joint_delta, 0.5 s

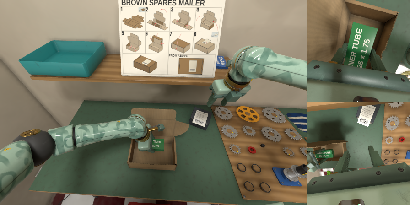R joints 85 64 -84 116 109 -100 83, 437 -301 364, 22 1 -98, 0 -100 -1, 50. L joints 59 14 -94 84 77 -66 -6, 406 -34 128, 9 -32 -94, -98 12 -13, 57. Torso joints 513. Base. Head -6 45. Camera 103 -9 736, 70 -7 -71, -11 -99 0

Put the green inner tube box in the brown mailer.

L448461499386473571419487 B500500500
